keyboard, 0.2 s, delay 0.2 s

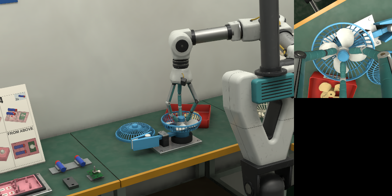R 103 719 1746, 0 100 -1, -89 0 45, 34, tips 0 -24 199, 20 11 199, -20 12 200. Camera 1624, -1 34 94, 100 4 0

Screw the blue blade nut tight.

> e1 x11 thumb 0 8 0 index -6 -3 -1 middle 5 -3 0
